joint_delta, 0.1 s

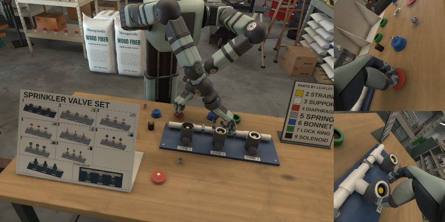R joints 114 -12 14 82 -13 -1 -33, 554 34 96, 0 0 -100, 62 78 0, 50, tips 12 8 105, 20 70 105, 5 70 106, -8 34 55. L joints 94 8 41 121 6 35 -74, 309 -48 24, 0 -1 -100, -36 93 -1, 4, tips 13 -30 104, 21 -46 106, 5 -47 106, -9 -34 53. Torso joints 800. Base. Camera 1171 -449 707, -76 30 -58, 33 94 4

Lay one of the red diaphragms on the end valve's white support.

R501500500500500500500499t500500500i500500500m500500500r500500500 L501500501501501500501496t501490497i499506498m500504498r500500499 B500500500
